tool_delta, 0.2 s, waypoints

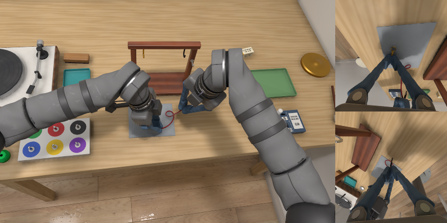R 117 646 353, -19 97 15, 72 24 -65, 0. L 37 732 319, 31 95 -4, 16 0 99, 0. Camera 750, 9 88 46, 100 -10 0

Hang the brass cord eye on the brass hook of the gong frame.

R500500500500500500503 L501499501501500500500
